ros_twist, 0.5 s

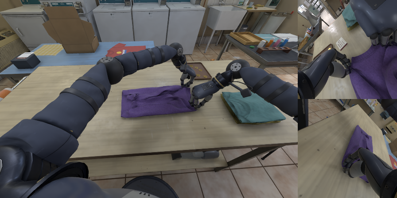R 527 -97 877, 1 -2 -100, -39 92 -3, 3, tips 15 36 124, 24 53 126, 6 55 125, -10 40 66, -22 40 59. L 668 -20 879, -2 7 -100, -39 92 7, 4, tips 15 -37 125, 24 -56 125, 6 -55 125, -9 -40 66, -21 -39 60. Base. Head 18 48. Camera 124 25 1313, 64 21 -74, 31 -95 0

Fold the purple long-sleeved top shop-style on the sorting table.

right_twist: {linear: {x: -0.002, y: 0.007, z: 0.002}, angular: {x: 0.00, y: 0.00, z: 0.00}}
right_gripper: {position: 0.000}
right_thumb: {thumb_x: 0.000, thumb_y: 0.012, thumb_z: 0.000}
right_index: {index_x: 0.000, index_y: -0.008, index_z: -0.003}
right_middle: {middle_x: 0.000, middle_y: -0.012, middle_z: 0.000}
right_ring: {ring_x: 0.000, ring_y: 0.000, ring_z: 0.000}
right_little: {little_x: 0.000, little_y: 0.000, little_z: 0.000}
left_twist: {linear: {x: -0.005, y: 0.009, z: 0.000}, angular: {x: 0.00, y: 0.00, z: 0.00}}
left_gripper: {position: 0.000}
left_thumb: {thumb_x: 0.000, thumb_y: -0.004, thumb_z: 0.000}
left_index: {index_x: 0.001, index_y: 0.012, index_z: -0.001}
left_middle: {middle_x: 0.000, middle_y: 0.011, middle_z: 0.000}
left_ring: {ring_x: 0.000, ring_y: 0.000, ring_z: 0.000}
left_little: {little_x: 0.000, little_y: 0.000, little_z: 0.000}
cmd_vel: {linear: {x: 0.000, y: 0.000}, angular: {z: 0.000}}
head: {pan: 0.00, tilt: 0.00}
